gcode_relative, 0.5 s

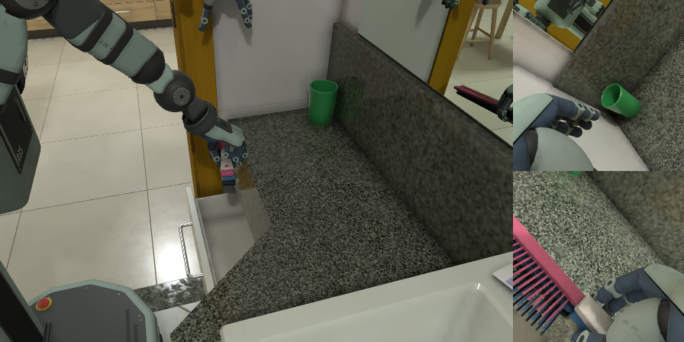R 492 -38 866, -7 6 -100, 100 -5 -7, 13, tips 13 25 104, 20 51 105, 4 51 105, -8 36 47. L 541 151 1081, 0 0 -100, -100 0 0, 81, tips 13 10 103, 18 -89 104, 3 -89 105, -11 -90 102. Camera 374 -678 1362, 21 75 -63, 96 -27 0

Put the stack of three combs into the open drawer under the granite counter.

T1 G91 G1 X-1.5 Y16.7 Z-92.3 A0.2 B-0.2 C4.1 S0.1
T1 M100 (thumb) -1.0 0.5 -0.1
T2 G91 G1 X0.3 Y0.3 Z-0.2
